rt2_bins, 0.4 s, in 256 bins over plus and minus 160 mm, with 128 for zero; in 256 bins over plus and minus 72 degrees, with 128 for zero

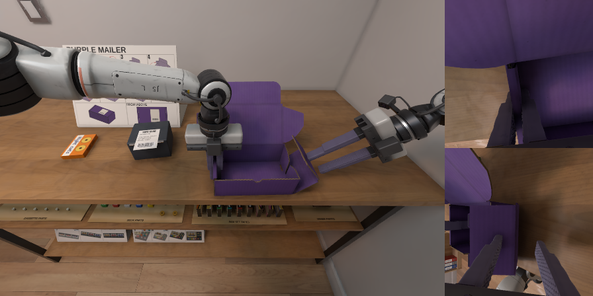R 493 -220 69, 3 70 -72, -3 -72 -70, 54. L 467 60 17, 1 1 -100, 12 -99 0, 9. Base. Head 6 43. Camera 152 8 417, 73 7 -68, 10 -99 0

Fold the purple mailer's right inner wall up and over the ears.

0 126 168 130 129 128 141 159 128 128 128 128 128 128 255 128 128 128 128 128
